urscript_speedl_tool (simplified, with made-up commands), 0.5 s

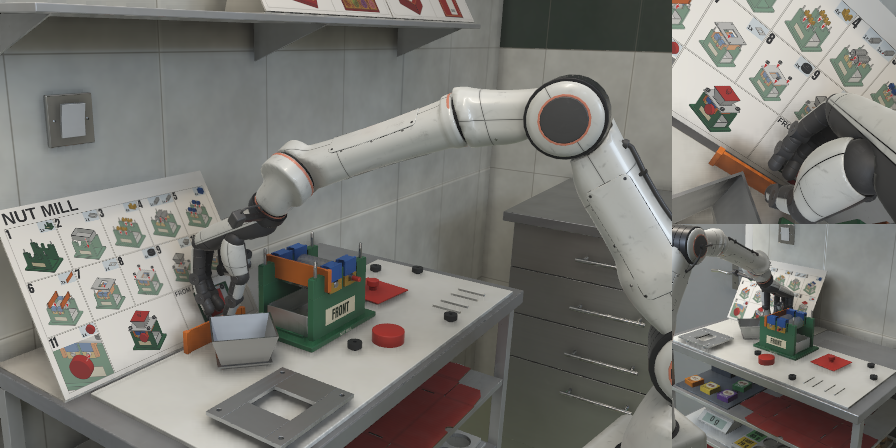R -193 462 1110, -4 100 2, -81 -5 58, 15, tips 21 48 177, 34 85 178, 9 85 178, -14 57 94, -30 56 84. Base. Camera 530, 0 27 96, 100 -2 0

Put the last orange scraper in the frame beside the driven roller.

speedl(in_tool([0.000, 0.001, 0.026, -0.01, -0.01, 0.00]), a=5)
rq_move(226)
set_thumb([0.000, 0.000, 0.000])
set_index([0.000, 0.000, 0.000])
set_middle([0.000, 0.000, 0.000])
set_ring([0.000, 0.000, 0.000])
set_little([0.000, 0.000, 0.000])
set_base([0.000, 0.000, 0.000])
